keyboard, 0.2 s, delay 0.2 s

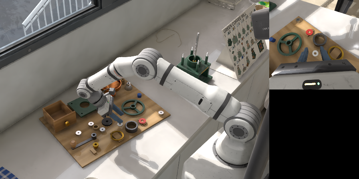R -46 1176 1224, 67 74 -3, -5 1 -100, 42. Base. Camera 1233, 1 64 77, 100 -2 0

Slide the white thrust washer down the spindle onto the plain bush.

> f1 s1
